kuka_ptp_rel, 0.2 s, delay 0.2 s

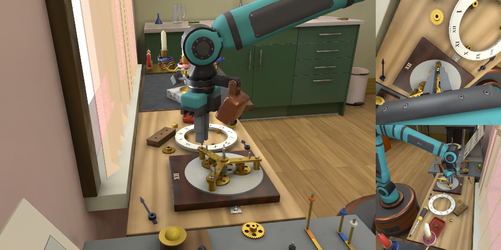R joints -18 9 101 0 70 -143, 701 213 86, 0 0 -100, -31 -95 0, 9. Camera 548 897 417, 24 -89 -39, -97 -25 -3

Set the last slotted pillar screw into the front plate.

PTP_REL {A1 0.01, A2 0.01, A3 0.08, A4 0.00, A5 -0.09, A6 -0.01}
GRIP(0.0)
